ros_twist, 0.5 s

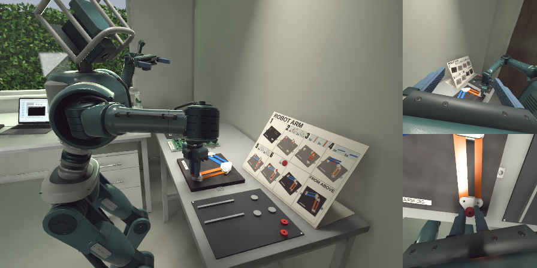R 385 -102 51, 0 0 -100, 38 -93 0, 20. L 306 277 453, 59 -81 -7, -81 -58 -12, 110. Base. Camera 170 -864 523, 28 89 -36, 96 -29 2

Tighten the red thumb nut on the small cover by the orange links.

right_twist: {linear: {x: 0.000, y: 0.001, z: 0.000}, angular: {x: 0.00, y: -0.01, z: -2.08}}
right_gripper: {position: 0.000}
left_twist: {linear: {x: 0.000, y: 0.000, z: 0.000}, angular: {x: 0.00, y: 0.00, z: 0.00}}
left_gripper: {position: 0.110}
cmd_vel: {linear: {x: 0.000, y: 0.000}, angular: {z: 0.000}}
